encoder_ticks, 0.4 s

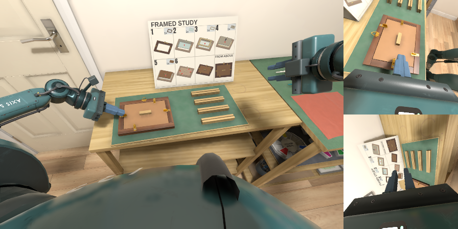R joints 76 61 -65 125 -118 67 132, 505 -178 272, 67 31 -68, -62 -27 -74, 18. L joints 14 75 -34 102 -60 48 -72, 426 295 67, 29 -71 -64, -92 -39 1, 0. Torso joints 396. Base. Head 13 51. Camera 104 17 518, 61 14 -78, 22 -97 0
2910,2739,1310,3469,702,2807,3545,18,2206,2900,1664,3205,1369,2590,1232,0,396,0,0,2048,2196,2627

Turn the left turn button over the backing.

2910,2739,1310,3468,702,2808,3545,18,2106,3052,1714,3247,1559,2563,1111,0,396,0,0,2048,2195,2627
